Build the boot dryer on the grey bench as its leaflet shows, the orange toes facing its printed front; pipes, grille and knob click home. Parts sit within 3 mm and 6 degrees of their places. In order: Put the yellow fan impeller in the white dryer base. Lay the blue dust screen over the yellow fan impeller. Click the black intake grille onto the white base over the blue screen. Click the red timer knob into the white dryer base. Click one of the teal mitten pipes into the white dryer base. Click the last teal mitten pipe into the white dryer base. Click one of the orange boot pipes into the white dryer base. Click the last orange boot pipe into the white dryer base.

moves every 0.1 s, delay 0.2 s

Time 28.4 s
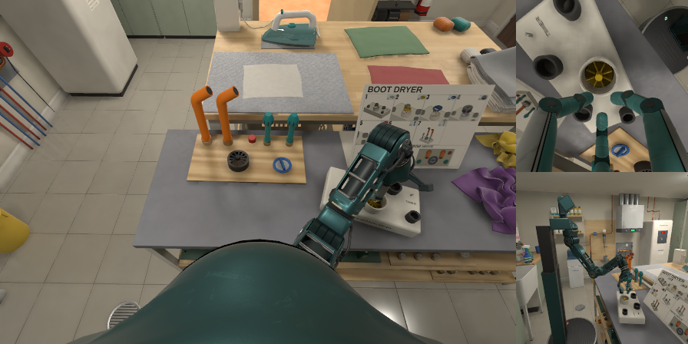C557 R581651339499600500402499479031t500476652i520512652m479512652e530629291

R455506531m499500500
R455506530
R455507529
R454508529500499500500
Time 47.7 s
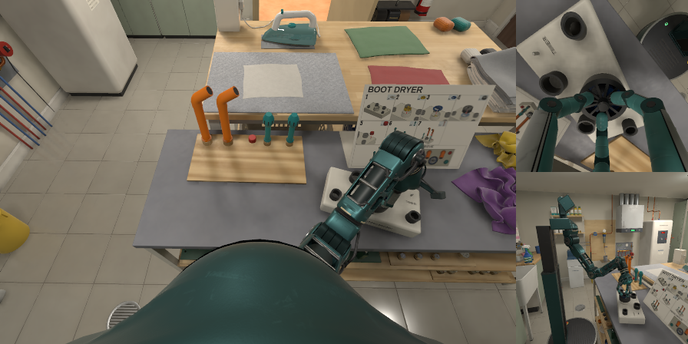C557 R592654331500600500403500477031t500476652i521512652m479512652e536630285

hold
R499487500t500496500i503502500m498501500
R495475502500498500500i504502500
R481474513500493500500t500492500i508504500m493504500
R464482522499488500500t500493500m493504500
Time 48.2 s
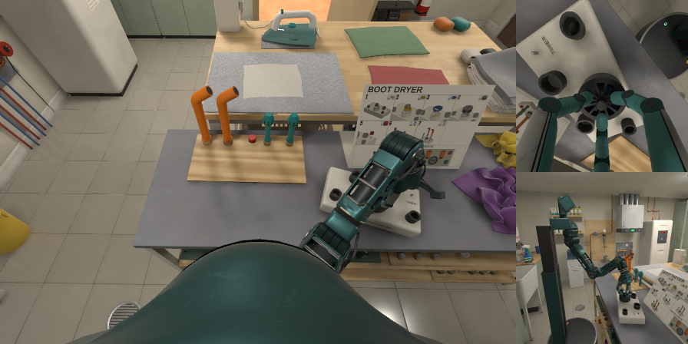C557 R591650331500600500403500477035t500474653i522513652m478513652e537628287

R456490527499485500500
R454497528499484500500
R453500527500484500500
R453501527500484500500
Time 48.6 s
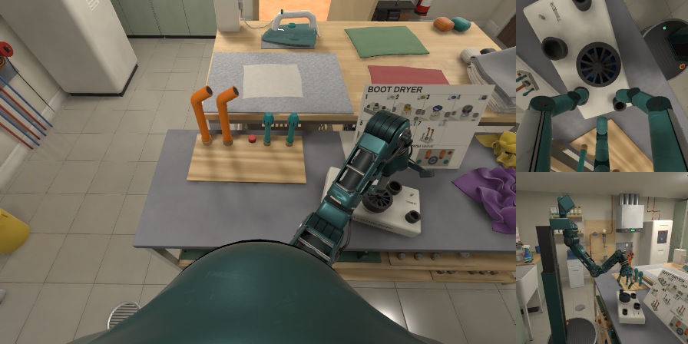C557 R576643341501600499409500459050t500466653i528516652m471517652e530628293

R453501526500483500500
R453501526501483500500
R452502526501483499500
R452502525500483499500
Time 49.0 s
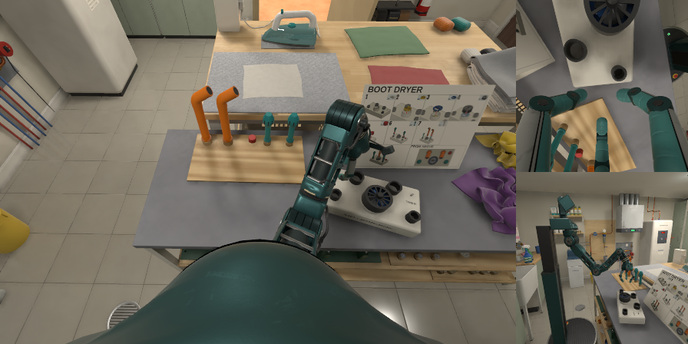C557 R555644352502600499422501438051t500466653i529517652m471517652e519629296

R452502524500483500500
R452502524501483500500
R451502523501483500500
R451501522501483500500
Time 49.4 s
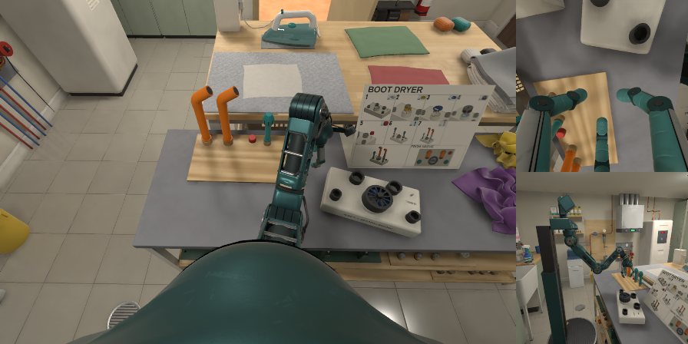C557 R537645362503600500438502422051t500466653i529517652m471517652e512629299

R451502522501483500500
R452503524502484500500
R454503526502485500500
R457504527502485500500
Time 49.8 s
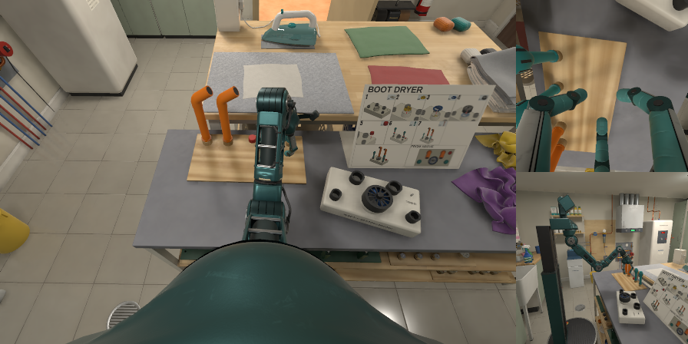C557 R513646374504600502463503407051t500466653i529517652m471517652e501627303

R465505523502488500500
R475504518502492500500
R488502510502496500500
hold
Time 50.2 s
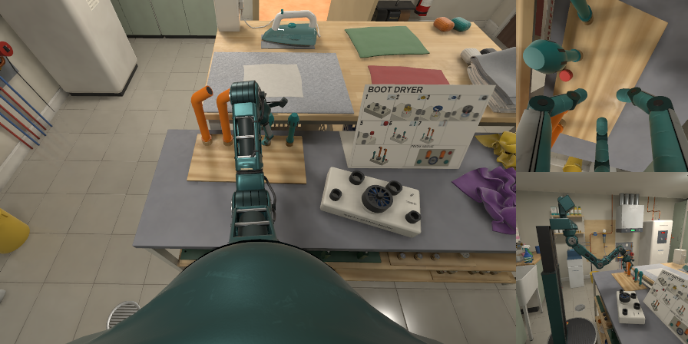C557 R496648384504600505482505402051t500466653i529517652m471517652e494623307

hold
R501499500500500501500
R500500500
hold
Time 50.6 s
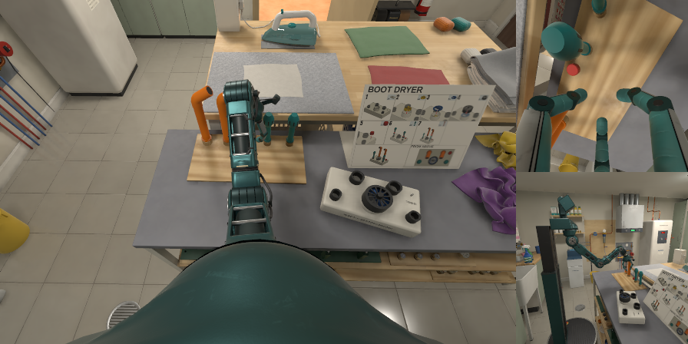C557 R494648386504600506484507401051t500466653i529517652m471517652e494622307

hold
hold
R501499500
hold
R501500501
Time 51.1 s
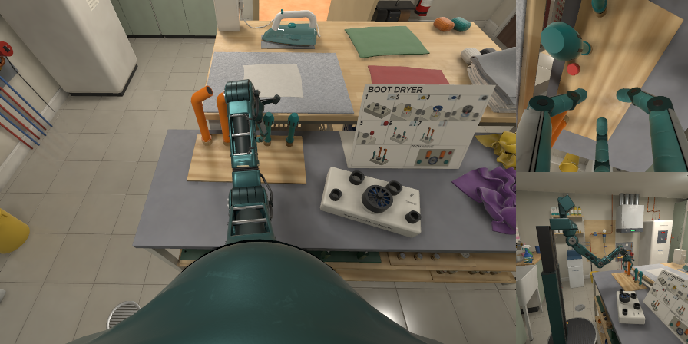C557 R494648386503600506484506401051t500466653i529517652m471517652e494622307

hold
hold
hold
R500502500
R500508500e500508500
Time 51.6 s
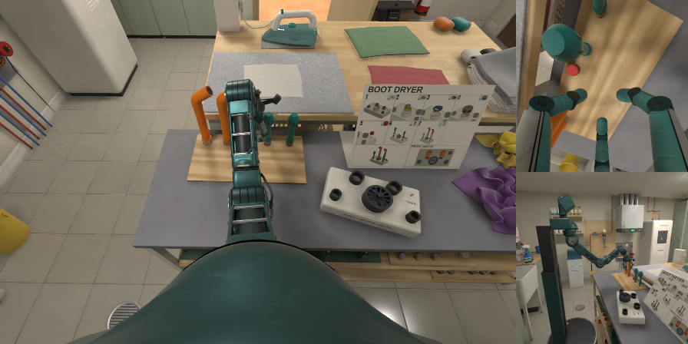C557 R494648386503600506484506401051t500466653i529517652m471517652e494622307

R500516500e500517500
R500523500e500522499
R500526500e500523498
R500524500e500522498
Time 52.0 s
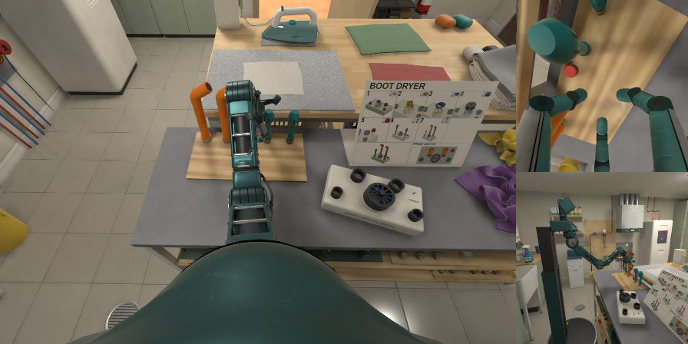C557 R494648386503600506484506401051t500466653i529517652m471517652e494621307

R500520499e500521500
R500520500e500521500
R500519500e500520500
R500513500e499517502
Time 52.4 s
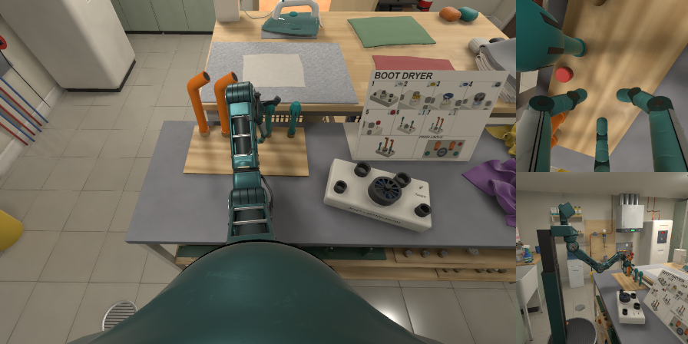C557 R494649386503600506484506401051t500466653i529517652m471517652e494623307

hold
hold
hold
hold
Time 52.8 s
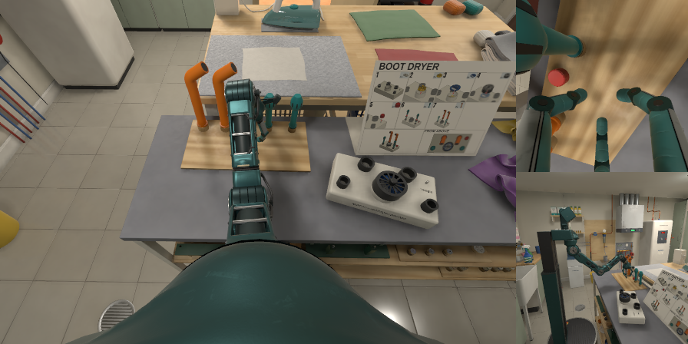C557 R494648386503600506484506401051t500466653i529517652m471517652e494622307

hold
R499501510501499498500t500504500i497499500m503498500
R499501520502499497500t500504499i495497499m505497499
R499500524503499496500t500502500i498499500m501499500
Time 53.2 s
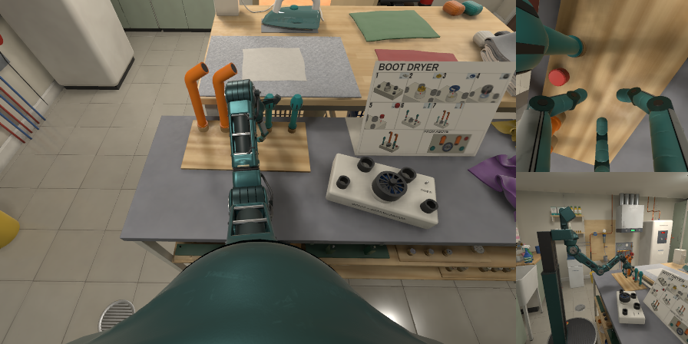C557 R494648388504600506485507401050t500467653i529516652m471517652e494622308

R499501525504499496500t500503499i496498499m503498499
R499503525504498496500t500508498i490494497m509495497
R500505524504497495500t500500501i501500501m500500501
R500507522504497495500t500497501
